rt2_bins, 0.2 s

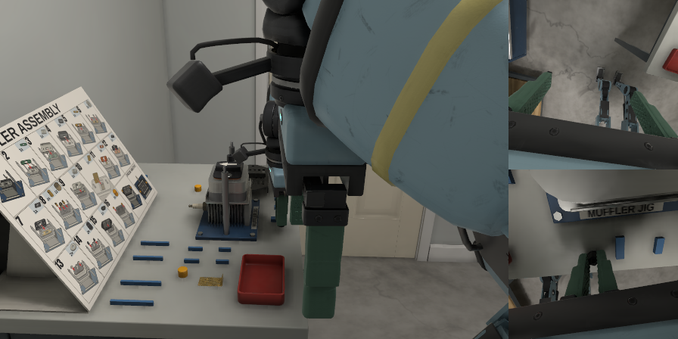R 403 -209 32, 1 0 -100, 9 -100 0, 12. L 411 287 282, 0 0 -100, 0 -100 0, 110. Base. Camera 452 575 471, 1 -92 -39, -100 -1 0

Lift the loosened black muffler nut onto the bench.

0 128 128 121 127 128 111 255 128 128 128 128 128 128 0 128 128 128
